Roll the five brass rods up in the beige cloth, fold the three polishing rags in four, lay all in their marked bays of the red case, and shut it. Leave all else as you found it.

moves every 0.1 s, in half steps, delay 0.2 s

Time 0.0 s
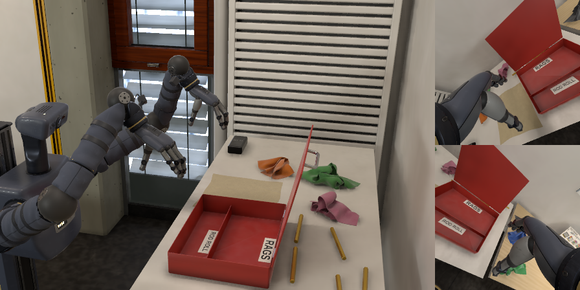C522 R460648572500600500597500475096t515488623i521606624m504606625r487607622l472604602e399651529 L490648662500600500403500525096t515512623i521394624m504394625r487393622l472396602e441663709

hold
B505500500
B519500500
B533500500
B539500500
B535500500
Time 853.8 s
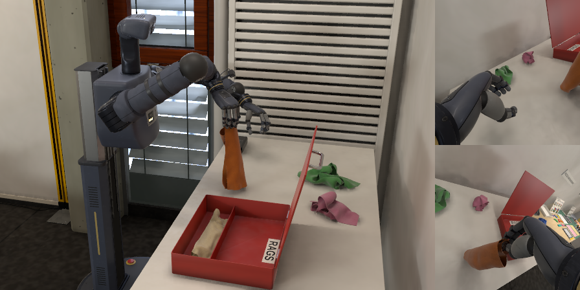C522 R513663705509600497559492419000t516543623i521556626m504554624r487549622l472551609e479594652 L542695771500590455415524547040t516481624i521426625m504425626r488425622l473423609e461649855

R502502499499528505500 L502500508
R511506507500520504500 L503500510
R523514517502512503500 L503500514
R543528531505506504500e535550521 L504500516
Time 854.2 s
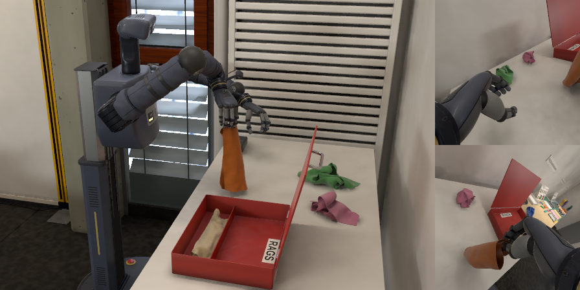C522 R512663705504600493539492408000t516543623i521556626m504554624r487549622l472551609e478592659 L542695773500589455415524547040t516481624i521426625m504425626r488425622l473423609e460649856

R559540542506500503500e550584520 L504500519
R563542545505492501500e546590520 L505500518
R561538541504484500500e534580520 L506500515
R555532540504482500500e523562524 L503498514
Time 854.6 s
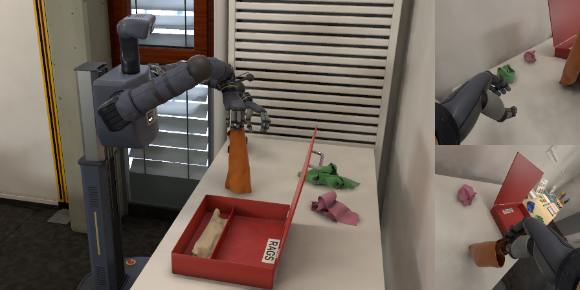C522 R521668711501600496534496406000t516543623i521556626m504554624r487549622l472551609e485603664 L543695776501589455415524547040t516481624i521426625m504425626r488425622l473423609e459648856

R552530539504482500500e516552528 L501498513
R544522532503484498500e513546523 L501500511
R532516523502488499500 L501500506
R516508512 L501500502
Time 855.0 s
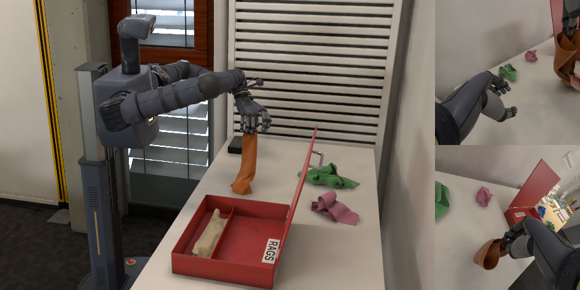C522 R533676720499600499545499411000t516543623i521556626m504554624r487549622l472551609e491617670 L544695779500589455415524548040t516480624i521426625m504425626r488425622l473423609e458647856

R504502502
hold
hold
hold
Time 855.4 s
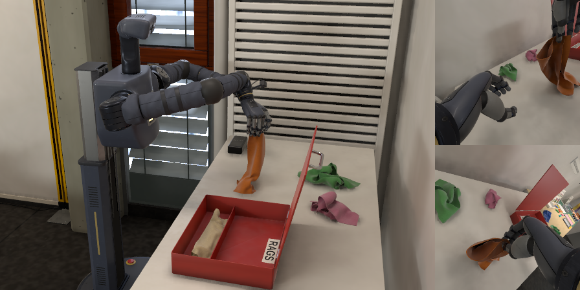C522 R538678723499600499550500413000t516543623i521556626m504554624r487549622l472551609e492621673 L544695780500589455415524547040t516480624i521426625m504425626r488425622l473423609e458647856

R502500499502500499500
hold
hold
hold
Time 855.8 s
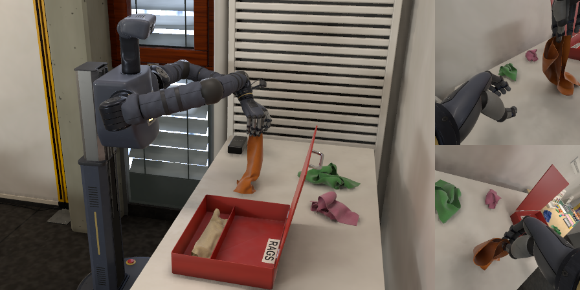C522 R538678723500600500550500413000t516543623i521556626m504554624r487549622l472551609e492621673 L544695780500589455415524547040t516481624i521426625m504425626r488425622l473423609e458647856

hold
hold
hold
hold
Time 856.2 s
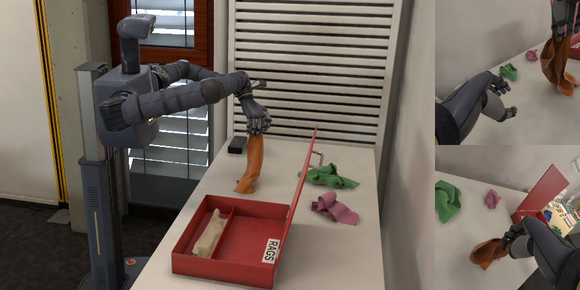C522 R538678723500600500550500413000t516543623i521556626m504554624r487549622l472551609e492621673 L544695780500589455415524547040t516480624i521426625m504425626r488425622l473423609e458647856

hold
R505506501502494499500 L503496498501500502500t499502500i500498500m500498500r500498500l500498500
R514512504502486496500 L510492497t499511500i500489500m500490500r500490500l500489500
R523520503503478494500e505522481 L517488493504498502500t500515500i500485500m500486500r500485500l500486499
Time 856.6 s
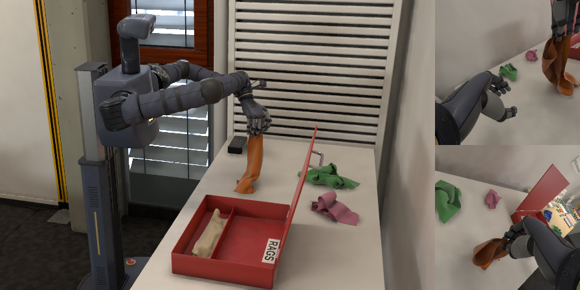C522 R538678723500600500550500413000t516543623i521556626m504554624r487549622l472551609e492621673 L544695780500589455415524547040t516480624i521426625m504425626r488425622l473423609e458647856

R527526503505474493500e507536473 L519488489
R531530501508472493500e508540470 L519488489502498503500
R531530501508472493500e506544467 L519488489503498505500
R529530502509472492500e504546463 L516488488503498505500t500501500
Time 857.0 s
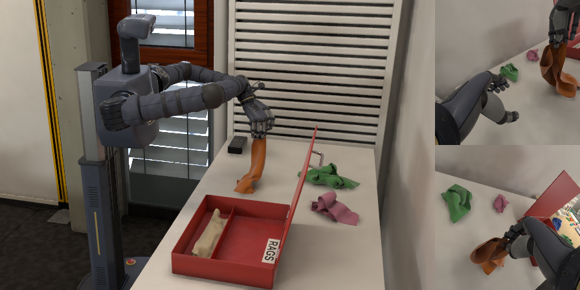C522 R542683724504600503562500422000t516543623i521556626m504554624r487549622l472551609e493626669 L547693779499590457415522547065t515493625i521413626m504413626r488412622l472410609e461649855

R528530500510472494500e501550458 L516490488502498503500
R529528498511472496500 L515490487502498503500
R529530498511472496500 L514492485502498503500
R528532496511472496500 L514494485504498502500
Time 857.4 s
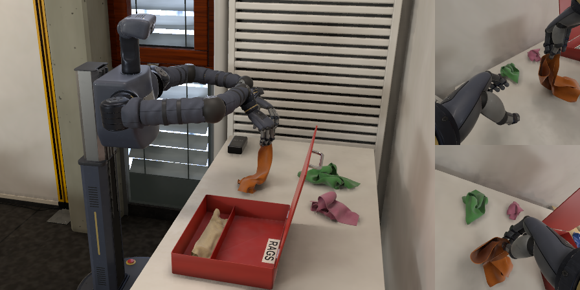C522 R549689725507599511578502437000t516543623i521556626m504554624r487549622l472551609e494636661 L551690777497591459413518546070t515496624i521411625m504411626r488410622l472409608e466651853

R526530497512474498500 L512494484505498504500
R521524497511478499500 L508494486
R514516497508484498500 L507496492501500502500
R508508498 L502500496
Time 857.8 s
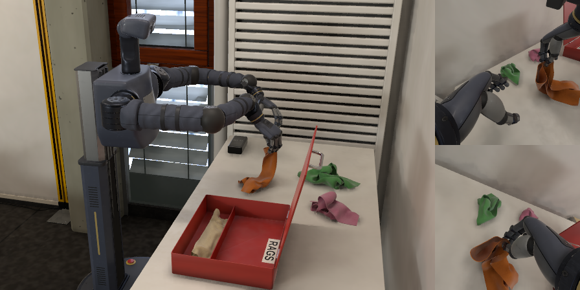C522 R555696725505598520589504455000t516543623i521556626m504553624r487549622l472551609e493641654 L554689773494592461412514545070t515496624i521411625m504411626r488410622l472409608e471653850

R502502499502498499500
hold
hold
hold
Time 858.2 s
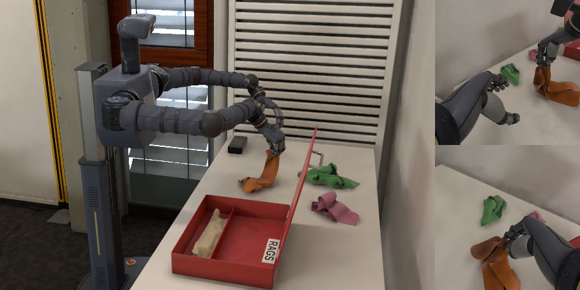C522 R558698724505597524592505462000t516543623i521556626m504553624r487549622l472551609e493643651 L555689772494592461412513545070t515496624i521411625m504411626r488410622l472409608e472653849

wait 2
L499500498497494502500t500499500r500504500l500503501
L499500494493486504500t500488500i500506500m500503499
L497504490490480503500t500497500i500503500m500503500r500502500
L495506487489476504500t500487500i500507500m500504500r500501500
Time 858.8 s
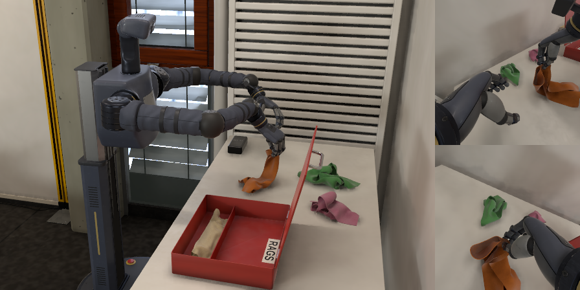C522 R558698724505597524592505462000t516543623i521556626m504553624r487549622l472551609e493643651 L555689772494592460411513544070t515496624i521411625m504411626r488410622l472409608e472653849

L495508482487474505500t500503500i501500500m500501500
L497510479487474505500i500499500
L495514475487474505500i500498500
L496516472487472505500
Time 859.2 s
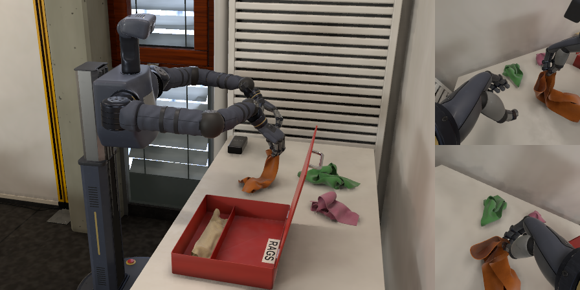C522 R558698724505597524592505462000t516543623i521556626m504553624r487549622l472551609e493643651 L554690769498588452404513526055t515486625i521417625m504415625r488413622l472412609e470653850

L495518471487472505500
L496520468488474507500
L496520465490476506500e515518489
L496520465490478503500e518524483
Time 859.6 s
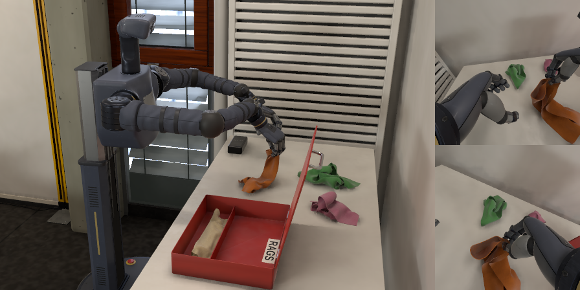C522 R558698724505597524592505462000t516543623i521556626m504553624r487549622l472551609e493643651 L554693763506583444401510505062t515492625i521415625m504414625r488414622l472412609e470656850

L498524460492488502500e519532480
L501530453
L504536447
R500500500 L506540446
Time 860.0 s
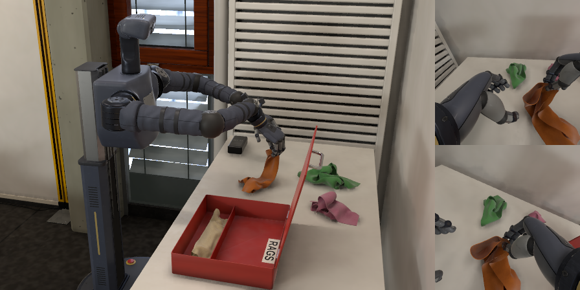C522 R558698724505597524592505462000t516543623i521556626m504553624r487549622l472551609e493644651 L553698755511579439401507490062t515492625i521415625m504414625r488414622l472412609e474662846

L504534454
L502524467
L501512481
hold
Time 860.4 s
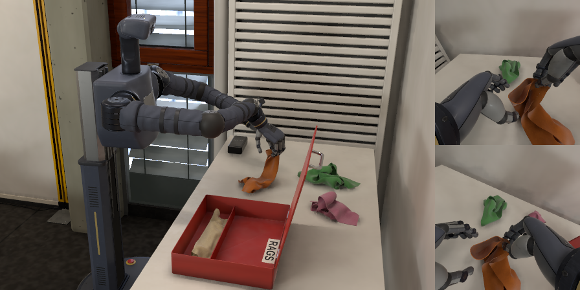C522 R558698724505597524592505462000t516543623i521556626m504553624r487549622l472551609e493644651 L554706744511578439401506490062t515492625i521415625m504414625r488414622l472412609e480670839

L500500500
hold
Lt500496500i500504500m500504500r500504500l500504500
Lt500489500i500512500m500512500r500511500l500512500
Lt500489500m500512500r500512500l500512500
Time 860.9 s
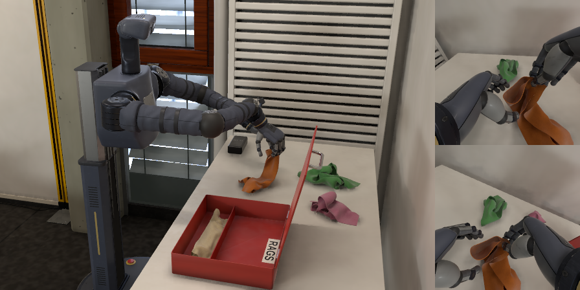C522 R558698724505597524592505462000t516543623i521556626m504553624r487549622l472551609e493644651 L554707741511578439401507490062t515492625i521415625m504414625r488414622l472412609e481672837

Lt500489500i500512500m500512500r500512500l500511500
Lt500490500i500513500m500512500r500512500l500511500
Lt500490500i500513500m500512500r500513500l500511500
Lt500489500i500512500m500512500r500513500l500512500
